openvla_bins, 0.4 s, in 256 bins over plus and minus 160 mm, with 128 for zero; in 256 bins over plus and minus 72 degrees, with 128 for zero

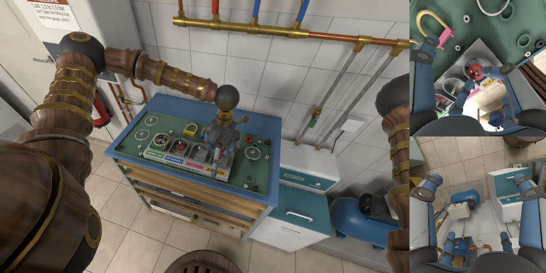R 821 181 437, 0 66 75, -25 -73 64, 195, tips 0 -110 179, 109 0 179, 0 109 179, -109 0 179. L 69 64 755, 0 66 75, 96 21 -19, 27, tips 0 24 178, 116 0 177, 1 -23 178, -116 0 177. Base. Camera 709, 0 -66 -75

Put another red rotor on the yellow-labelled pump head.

128 128 128 128 128 128 255 128 128 128 128 128 128 128 128 128 128 128 128 128 140 142 128 128 128 17 128 128 128 128 128 128 128 128 128 128 128 128 128 128 128
